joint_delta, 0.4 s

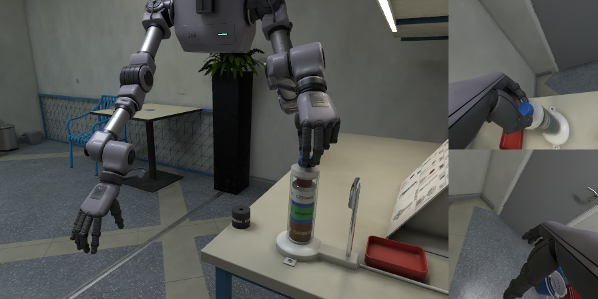R joints 39 -6 19 164 22 -165, 617 -82 786, 0 0 -100, 100 0 0, 96, tips 15 -12 123, 26 105 124, 5 106 125, -16 106 122, -40 102 103. L joints 16 19 99 8 -80 20, 552 411 1038, 0 0 -100, -95 -31 0, 22, tips 15 -28 124, 22 -65 125, 5 -65 124, -11 -40 63, -27 -38 57. Torso joints 601. Base. Camera 1162 443 1226, -91 -32 -28, -33 94 0

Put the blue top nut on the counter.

L504503509503487501485t501485496i499510497m500508497r500500495l500500497 B500500500
